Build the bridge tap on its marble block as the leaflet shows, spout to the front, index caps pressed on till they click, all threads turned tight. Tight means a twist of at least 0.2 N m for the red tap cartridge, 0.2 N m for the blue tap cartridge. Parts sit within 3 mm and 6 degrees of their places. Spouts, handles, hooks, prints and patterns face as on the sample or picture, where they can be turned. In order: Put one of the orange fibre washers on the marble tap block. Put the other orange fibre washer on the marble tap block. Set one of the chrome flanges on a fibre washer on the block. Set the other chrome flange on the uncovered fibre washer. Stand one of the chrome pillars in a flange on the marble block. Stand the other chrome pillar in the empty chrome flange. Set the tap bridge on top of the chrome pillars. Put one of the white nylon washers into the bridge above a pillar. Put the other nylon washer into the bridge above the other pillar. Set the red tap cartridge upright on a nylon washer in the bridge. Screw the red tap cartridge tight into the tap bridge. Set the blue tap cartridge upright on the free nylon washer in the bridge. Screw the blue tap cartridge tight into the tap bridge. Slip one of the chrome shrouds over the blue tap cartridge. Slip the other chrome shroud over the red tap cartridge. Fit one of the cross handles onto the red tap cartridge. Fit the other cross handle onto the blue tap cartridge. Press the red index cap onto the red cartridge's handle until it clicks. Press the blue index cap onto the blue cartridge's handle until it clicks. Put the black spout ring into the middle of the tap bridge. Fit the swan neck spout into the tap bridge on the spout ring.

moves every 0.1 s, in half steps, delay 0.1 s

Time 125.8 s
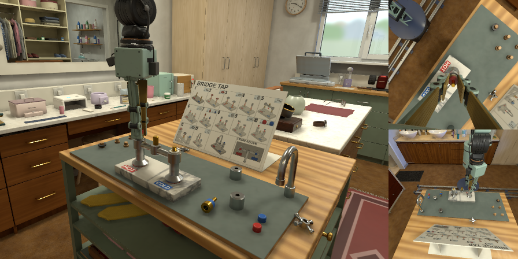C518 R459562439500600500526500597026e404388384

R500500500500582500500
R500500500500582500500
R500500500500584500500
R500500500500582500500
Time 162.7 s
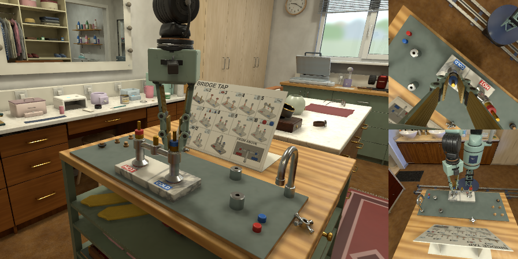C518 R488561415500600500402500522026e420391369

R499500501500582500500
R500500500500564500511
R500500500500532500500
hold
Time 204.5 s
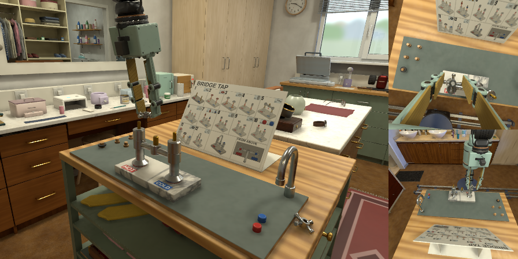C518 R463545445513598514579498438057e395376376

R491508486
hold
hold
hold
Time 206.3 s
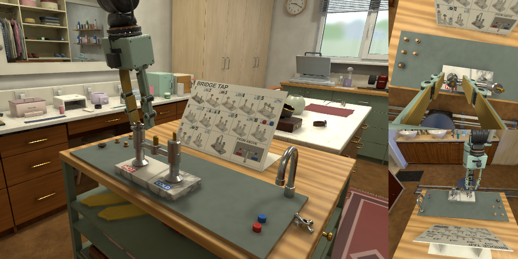C518 R460553441512598514577500437057e398378377

R500500500
hold
hold
hold
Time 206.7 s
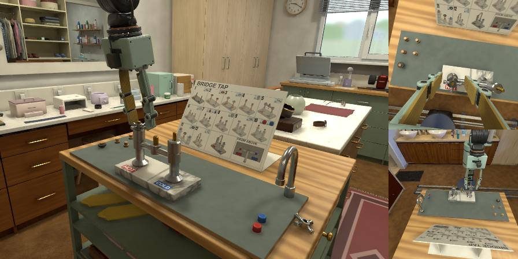C518 R460553441512598514577500437070e398378377

hold
R503482494500498500485
R512464487
R542448468500496503500
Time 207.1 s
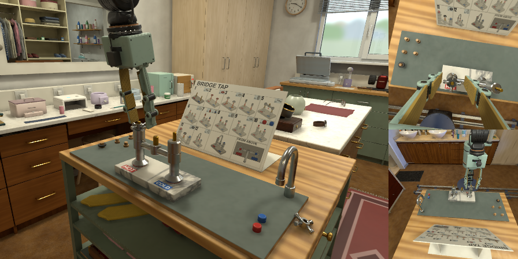C518 R461551440512598515578500437068e397377376

R572448453502494504500
R597462438503492506500
R606478432503492506500
R611496432502492504500
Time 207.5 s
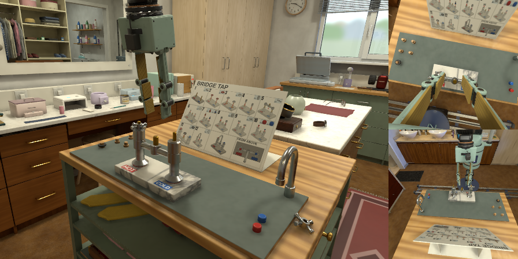C518 R474542431509598516580502441055e402374366

R614502429500492503500
R611502429501492501500
R611502432501494501500
R610502430501494501500
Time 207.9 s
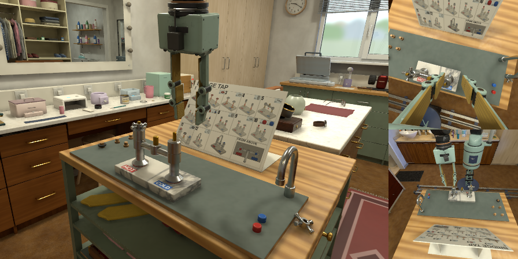C518 R500541415503598518584507447055e417381357

R613502430503492500500
R611502429503492500500
R611502429500494500500
R611502432500494500500
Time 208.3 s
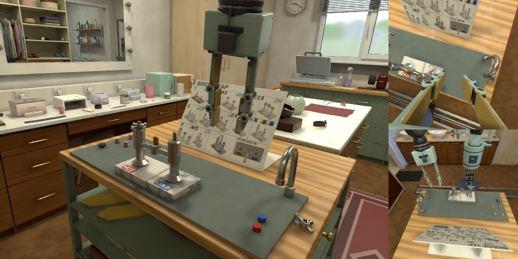C518 R524541400499598520587510452055e432391348

R610504433503492500500
R610512430503492500500
R608526432503492500500
R602548439501494501500
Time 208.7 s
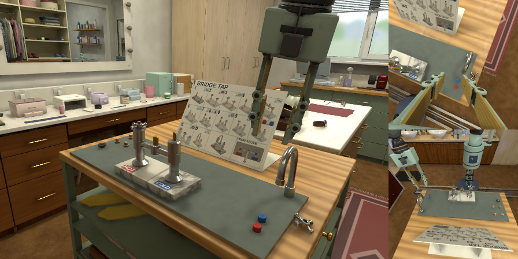C518 R547542385495598521590513458055e447405339

R592570444503494500500
R575590458501494499500
R559602470501494499500
R536600488
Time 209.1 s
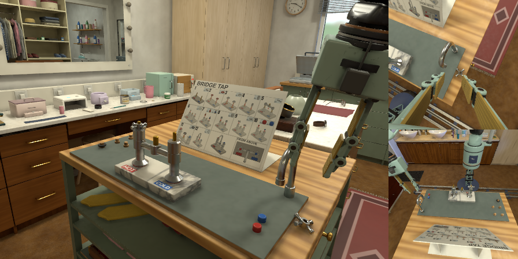C518 R565557374491597521591517463055e464430333

R521592498501498496500
R507582510
R503580514
R496562513
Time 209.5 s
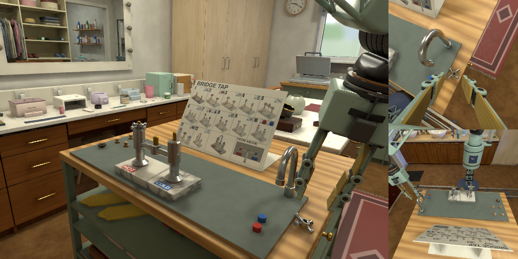C518 R570576374490597522592517465055e471447332

R496538507
R499514504
R500504503
hold
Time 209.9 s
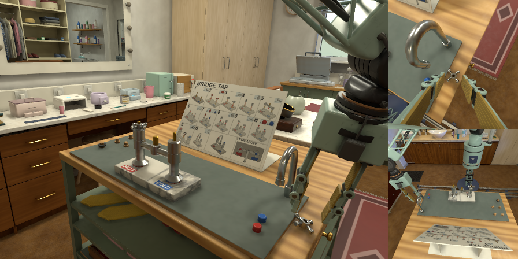C518 R569583376491597522592516465055e472450334

R500500500
R500502500499500501500
R503504503497500506500
R503510506495500509500
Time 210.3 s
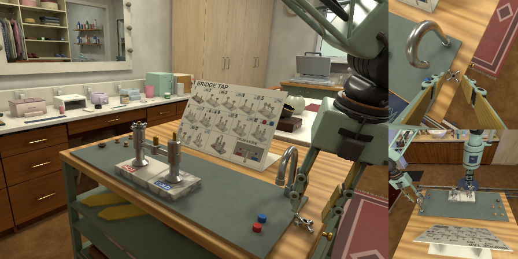C518 R569583376491597522592516464055e472451334

R503524508490502510500
R500534511489502512500
R499538510
R496532507497500503500
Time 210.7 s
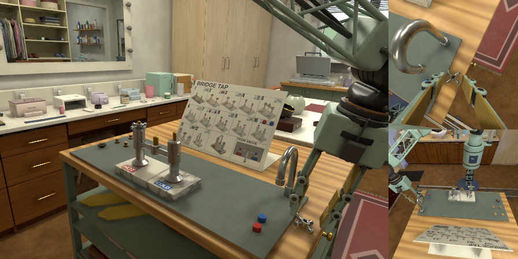C518 R570588377484597516590521462055e475463337

R497516503
R500512503500500500500
hold
hold
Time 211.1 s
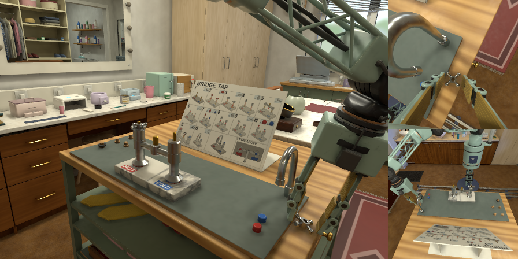C518 R569592378483597515590521462055e476469339

R500500500500500500480
hold
hold
hold
